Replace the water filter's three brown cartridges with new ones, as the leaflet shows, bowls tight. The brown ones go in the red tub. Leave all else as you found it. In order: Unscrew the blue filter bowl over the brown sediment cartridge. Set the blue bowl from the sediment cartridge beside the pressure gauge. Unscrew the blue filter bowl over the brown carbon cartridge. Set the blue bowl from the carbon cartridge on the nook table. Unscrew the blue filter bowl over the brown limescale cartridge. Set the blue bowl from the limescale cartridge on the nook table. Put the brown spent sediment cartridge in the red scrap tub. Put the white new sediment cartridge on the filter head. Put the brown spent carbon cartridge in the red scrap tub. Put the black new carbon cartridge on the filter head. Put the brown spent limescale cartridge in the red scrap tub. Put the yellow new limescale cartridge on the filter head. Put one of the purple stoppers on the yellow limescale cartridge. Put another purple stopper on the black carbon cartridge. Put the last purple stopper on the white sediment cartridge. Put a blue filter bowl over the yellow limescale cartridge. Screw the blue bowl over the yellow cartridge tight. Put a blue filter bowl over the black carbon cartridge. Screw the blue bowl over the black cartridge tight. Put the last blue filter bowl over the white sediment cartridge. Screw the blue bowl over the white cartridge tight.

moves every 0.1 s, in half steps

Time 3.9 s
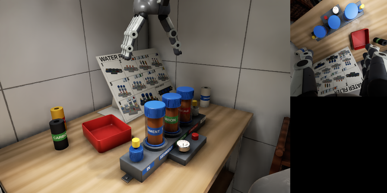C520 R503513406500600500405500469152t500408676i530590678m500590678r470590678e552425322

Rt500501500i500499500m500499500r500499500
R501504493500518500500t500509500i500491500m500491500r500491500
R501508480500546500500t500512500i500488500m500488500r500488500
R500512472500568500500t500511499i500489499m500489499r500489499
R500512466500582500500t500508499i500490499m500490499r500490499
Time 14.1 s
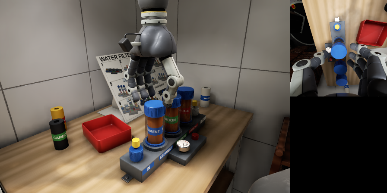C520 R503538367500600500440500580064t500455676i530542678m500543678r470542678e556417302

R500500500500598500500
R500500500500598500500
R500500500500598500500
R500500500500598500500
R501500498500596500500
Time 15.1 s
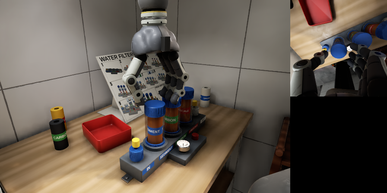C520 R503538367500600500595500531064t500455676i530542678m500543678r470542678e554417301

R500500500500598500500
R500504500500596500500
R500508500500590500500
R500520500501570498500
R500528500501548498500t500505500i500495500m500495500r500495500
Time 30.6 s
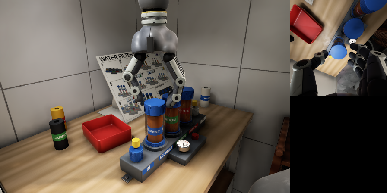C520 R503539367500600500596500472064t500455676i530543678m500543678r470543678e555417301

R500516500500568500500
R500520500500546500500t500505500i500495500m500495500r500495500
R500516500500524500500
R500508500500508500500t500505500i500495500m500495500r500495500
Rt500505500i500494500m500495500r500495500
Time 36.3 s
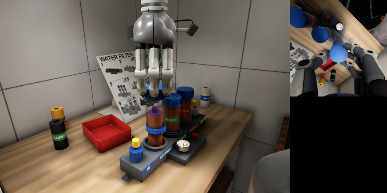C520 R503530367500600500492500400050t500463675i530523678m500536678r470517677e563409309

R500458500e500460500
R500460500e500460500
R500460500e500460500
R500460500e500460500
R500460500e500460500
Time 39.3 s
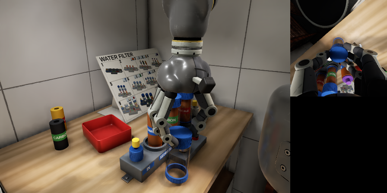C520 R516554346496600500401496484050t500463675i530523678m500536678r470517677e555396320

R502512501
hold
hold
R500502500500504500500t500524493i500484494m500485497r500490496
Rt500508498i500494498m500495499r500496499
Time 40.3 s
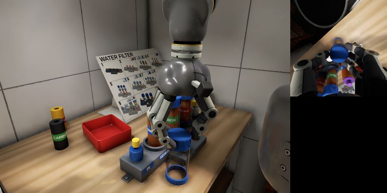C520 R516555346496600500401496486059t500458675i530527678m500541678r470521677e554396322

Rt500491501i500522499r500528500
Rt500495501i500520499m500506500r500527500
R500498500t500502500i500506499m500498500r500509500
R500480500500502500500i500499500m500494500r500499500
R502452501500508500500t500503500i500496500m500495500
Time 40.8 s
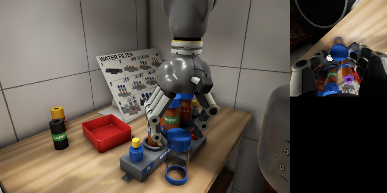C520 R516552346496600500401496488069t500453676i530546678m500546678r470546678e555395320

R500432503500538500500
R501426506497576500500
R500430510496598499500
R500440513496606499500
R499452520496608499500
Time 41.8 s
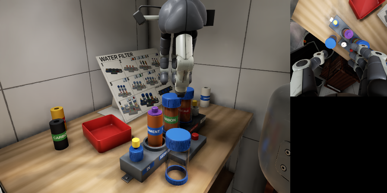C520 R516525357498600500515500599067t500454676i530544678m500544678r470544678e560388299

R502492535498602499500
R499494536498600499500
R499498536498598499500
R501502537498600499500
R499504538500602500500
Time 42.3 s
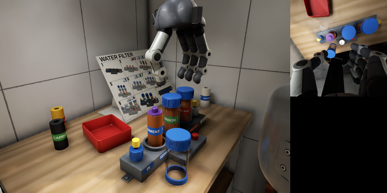C520 R517525367499600500590501543067t500454676i530544678m500544678r470544678e558389305

R499506538500604500500
R501508540500604497500
R500514541500602497500
R500520541500600500500
R501524537500596500500
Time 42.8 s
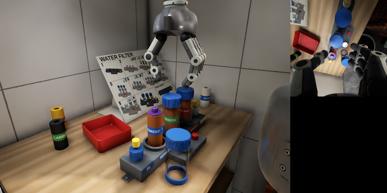C520 R516528378499600499586500448067t500454676i530544678m500544678r470544678e551393313

R500526534501586498500
R498524527501564498500e482514524
R500518518501540498500
R502510510502520501500
R502504501502506501500
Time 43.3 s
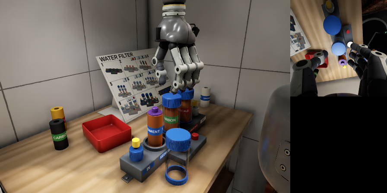C520 R517534384500600500555500416067t500454676i530544678m500544678r470544678e547397319

R501500498
hold
R500500500500500500500
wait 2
R500516500500460500500
R500534500500428500500
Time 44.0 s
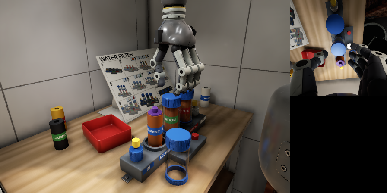C520 R517536384500600500571500429067t500454676i530544678m500544678r470544678e547397320

R500542500500450500500
R500538500500484500500
R500528500
R500516500500500500500t500504500i500496500m500496500r500496500
R500506500500498500500t500505500i500495500m500495500r500495500
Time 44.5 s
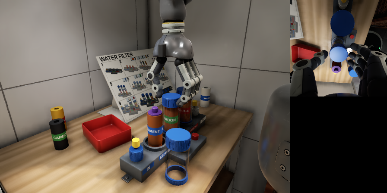C520 R517544384500600500581499441064t500455676i530542678m500542678r470542678e545400325

R500502500500496500500t500505500i500495500m500495500r500495500
Rt500505500i500495500m500495500r500495500
Rt500505500i500495500m500495500r500495500
Rt500505500i500495500m500495500r500495500
Rt500500499i500495500m500500499r500495500
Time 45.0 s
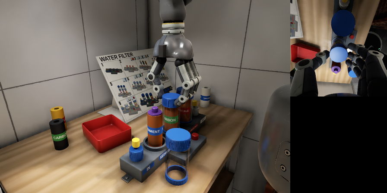C520 R517544384500600500581499442054t500460676i530535678m500538678r470535678e545400326

Ri500495500r500495500
Ri500495500r500495500
Ri500495500r500495500
Ri500495500m500500501r500495500
Rt500500501i500495500r500495500
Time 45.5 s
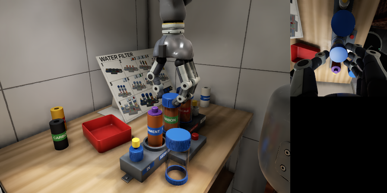C520 R517544384500600500581499442056t500459675i530528678m500539678r470528678e545401326

Ri500495500r500495500
Ri500495500r500495500
Ri500495500r500496500
R500500500500496500500i500499500r500495500
R500500500500472500500i500501500r500495500
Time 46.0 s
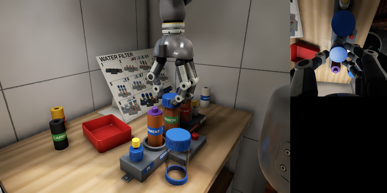C520 R517544384500600500584499445057t500459676i530524678m500539679r470521678e545400326

R500500500500444500500r500495500
R500500500500418500500r500495500
R502498501502400501500t500506499i500496499m500496499r500498499
R500498503499392502500t500519495i500489497m500490498r500493497e534500518
R499498504500392500500t500530490i500483494m500484496r500489495
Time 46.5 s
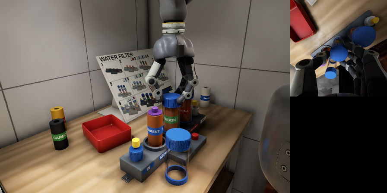C520 R517544383501600499596500529052t500462676i530526679m500538678r470514676e551400328

R499500504500392500500t500532489i500479493m500482496r500488495
R499498504500390503500t500532489i500479493m500480495r500488495
R497498503499388502500
R496498505500390500500e533506517
R495498503499390502500
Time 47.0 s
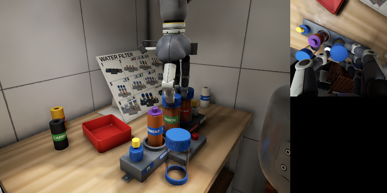C520 R517544384501600500523499597051t500463675i530525678m500537678r470514676e559401332

R494498501499390502500
R494498501499392502500
R493498499499392502500
R494498498499390502500
R493498496497390500500e533512520
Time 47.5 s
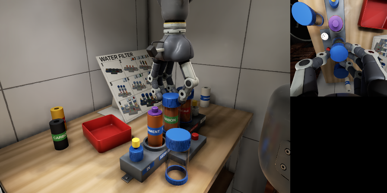C520 R517544384500600501427500568051t500463675i530525678m500537678r470514676e567403336

R494498495498392499500e533514522
R495498493498392499500
R495498493498394499500
R496498492497396500500
R499498492497396500500
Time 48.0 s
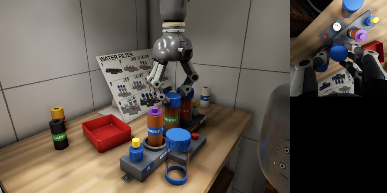C520 R517544385500600500404500472050t500463675i530525678m500537678r470514676e576407342

R499498492498396499500
R499498492498396499500
R502498491500398500500e530518514
R504498493500400500500e530518514
R504498493500400497500e533524520
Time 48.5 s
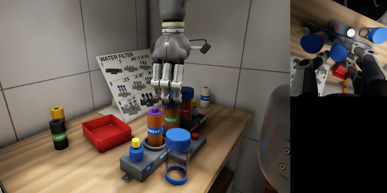C520 R516543384500600500471500404050t500463675i530524678m500537678r470514676e583412346

R505498494500422497500t500516496i500489497m500490498r500494498
R505498497500462500500t500501500i500499500m500500501r500500501
R505500497500490500500t500499500i500501500m500502500r500502500
R505500497t500498500i500503500m500503500r500503500
R505492497498506499500t500497500i500504500m500504500r500504500
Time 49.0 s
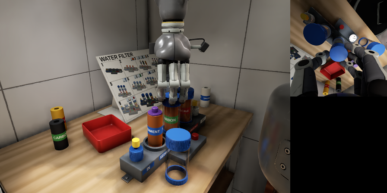C520 R516543384500600500497500400056t500460676i530527679m500539678r470515676e587415348

R505480497498518499500t500493500i500513500m500507500r500514501
R504474498500544500500t500490500i500516500r500525501
R503478500500576500500t500492500i500512499m500502500r500525500
R500488500500596500500t500498500m500498500r500517500
R499496502500602500500t500504500r500506500e477484484
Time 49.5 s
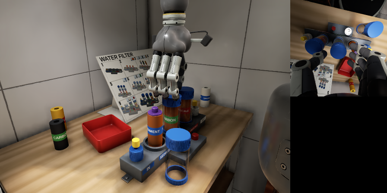C520 R517538384500600500439500421069t500451676i530542678m500544678r470543678e584409343

R500500500500604500500
R500500500500604500500
R498500499500602500500r500499500
R501500498498602499500
R502498501500604500500e476488485
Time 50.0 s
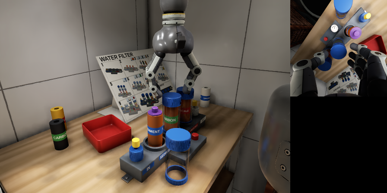C520 R517538384500600500400500509064t500455676i530542678m500543678r470542678e576405338

R500498500500604500500
R500500497500606500500
R500500500500608500500
R500500500500608500500
R500500500500608500500e475490487
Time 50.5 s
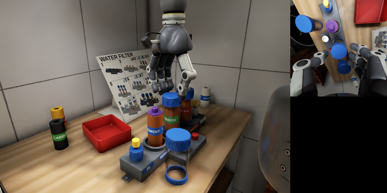C520 R517538384500600500457500590064t500455676i530542678m500543678r470542678e568402334

R500500500500608500500
R500500500500608500500
R500500500501608498500
R500498500501606498500
R500498500500606500500e482496488
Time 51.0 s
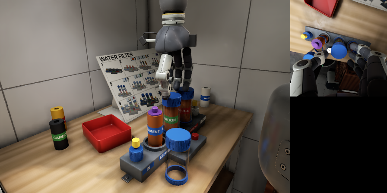C520 R516538384500600500557500582064t500455676i530542678m500543678r470542678e560399329

R500500500500608500500
R500500500500608500500
R498500499501608498500
R501500498501608498500
R500504500500606500500
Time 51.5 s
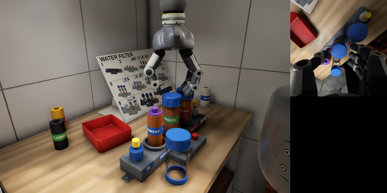C520 R517538384500600500600500491064t500455676i530542678m500543678r470542678e553398326

R500508500500600500500e483502496
R500520500500578500500
R501528498500552500500t500505500i500495500m500495500r500495500
R500522500501528498500
R500512500501512498500t500505500m500495500
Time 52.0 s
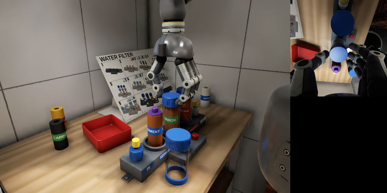C520 R516544384500600500580499440057t500459676i530539678m500539678r470539678e549400327

R500504500t500505500i500495500m500495500r500495500
Rt500501500i500495500m500495500r500495500
Rm500499500
Rt500499500i500496500r500496500
Ri500496500r500496500
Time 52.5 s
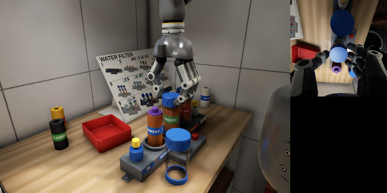C520 R517544384501600500580499440055t500459676i530533678m500538679r470533678e548400327

Ri500496500r500496500
Ri500496501r500496501
Ri500496501r500496501
Ri500495500r500495500
Ri500494500r500494500
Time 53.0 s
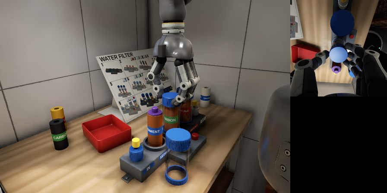C520 R517544384501600500580499440055t500459676i530526678m500538679r470526678e548400327

R500500500500494500500i500494500r500494500
R500500500500470500500i500494500r500494500
R500500500500442500500i500499500r500494500
R500500500499416502500i500500499r500494500
R500500500499398502500t500507499i500494498m500496499r500496499
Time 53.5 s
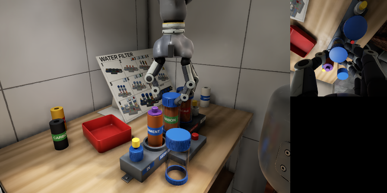C520 R517544384500600500599500488056t500459676i530525679m500538678r470519679e551401328

R499500502500392500500t500520495i500486495m500489497r500492496e532502518
R499500502500390500500t500531490i500481494m500483496r500487494
R499500502499390502500t500533489i500480493m500481496r500485494
R497498500499392502500i500480493r500485494
R497498500499392502500m500481495
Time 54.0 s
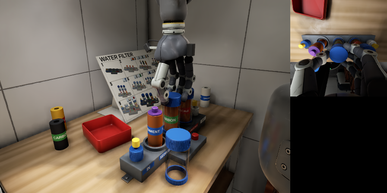C520 R517544384501600500560500580051t500462675i530522678m500537678r470518678e559402333

R497498500499392502500
R498498499499392502500m500480495e534508515
R498498499499392502500
R497498497499390502500
R497498497500390500500
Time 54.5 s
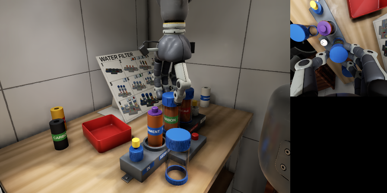C520 R517544384500600501460499591051t500462675i530522678m500536678r470518678e567404337

R497498497498392499500e533514520
R497498497498392499500
R498498496497394500500
R498498496498396499500
R498498496498398499500
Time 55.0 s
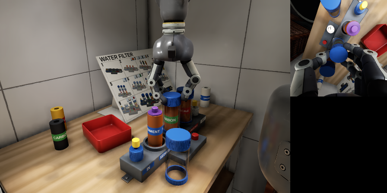C520 R517544384500600501401500512051t500462675i530522678m500536678r470518678e575407341

R499498494498398499500e532518518
R499498494498396499500
R499498494498396499500
R501498496500398500500
R501498496500400500500
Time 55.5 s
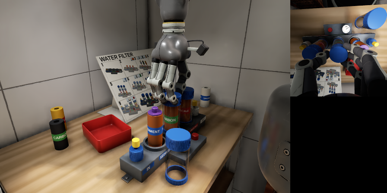C520 R516544384499600500436500424051t500462675i530522678m500536678r470518678e584412346

R501498496500402497500e529524519
R501498496500402497500
R503498497500420500500t500518495i500489497m500489498r500492497
R503498497500458500500t500502500i500499500m500499500r500499500
R501498498500486500500t500499500i500501500m500501500r500501500
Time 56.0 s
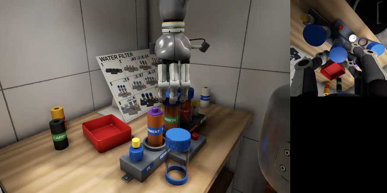C520 R516543384500600500497500400054t500460676i530523679m500537678r470518678e589417349

Rt500498500i500503500m500503500r500503500
R501494498500506500500t500497500i500503500m500504500r500504500
R501480498500516500500t500494500i500510500m500507500r500511500
R501472498500538500500t500490500i500519499m500507500r500524499e486472476
R501480498500572500500t500493500i500516499m500503500r500520500e469462469
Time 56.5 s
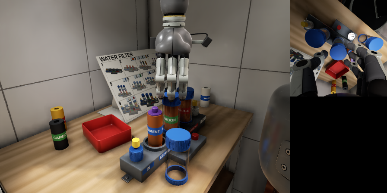C520 R517539384500600500475500403068t500453676i530537678m500544678r470535678e588414346

R498490499500596500500t500499500i500509500m500498500r500512500e466468475
R499496502500604500500t500504500i500503500e471478481
R502498501500604500500m500498500
R500498500500602500500
R500500500500602500500
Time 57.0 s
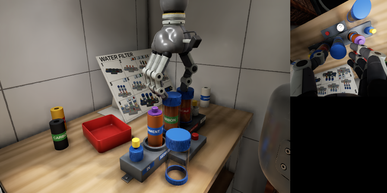C520 R516538384500600500405500468064t500455676i530542678m500542678r470542678e579406340

R501500498498602499500
R500500500500602500500e476488485
R500500500500606500500
R500498500500608500500
R500498500500606500500
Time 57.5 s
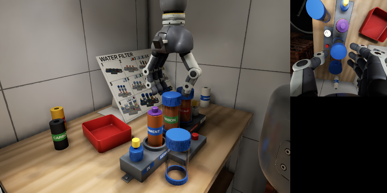C520 R516538384500600500423500564064t500455676i530542678m500542678r470542678e571403336

R500500500500606500500
R500500500500608500500e477492487
R500500500500608500500
R501500498500608500500
R500500500501608498500
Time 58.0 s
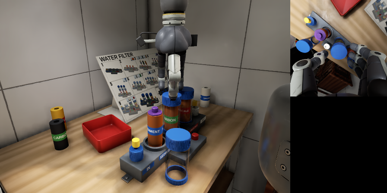C520 R517538384500600500517500599064t500455676i530542678m500542678r470542678e564400331

R500498500501608498500
R500500500500606500500
R501500498500606500500e480496489
R500500500500608500500
R500500500500608500500
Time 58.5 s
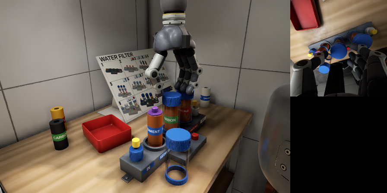C520 R517538384500600499594500535064t500455676i530542678m500542678r470542678e557399328

R500500500501608498500
R500502500501608498500
R498506499500602500500
R500516500500580500500e483506502
R500524500501554498500t500504500i500496500m500496500r500496500e487508510
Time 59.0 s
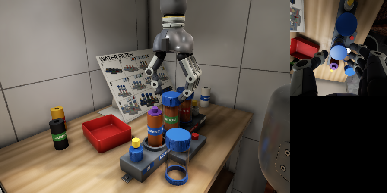C520 R517541384500600500586500448064t500455676i530542678m500542678r470542678e550399325

R500520500501530498500t500505500i500495500m500495500r500495500
R500512500500512500500t500505500i500495500m500495500
Rt500505500i500495500m500495500r500495500
Rt500505500i500495500m500495500r500495500
R500500500t500499500i500495500m500499500r500495500
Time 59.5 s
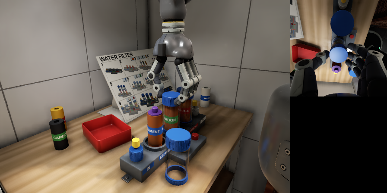C520 R517543384500600500580500440054t500460676i530535678m500537678r470534678e549400327

Rt500499500i500495500r500495500
Ri500495500r500495500
Ri500495500r500495500
Ri500495500r500495500
Ri500495500r500495500
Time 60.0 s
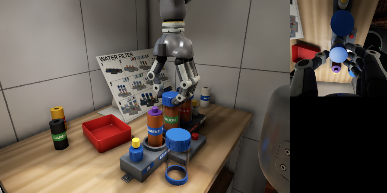C520 R517543384500600500580500440055t500459676i530528678m500538678r470527678e549400327

Ri500495500r500495500
Ri500495500r500495500
R500500500500496500500i500495500r500495500
R500500500500474500500i500499500r500495500
R500500500500446500500r500495500
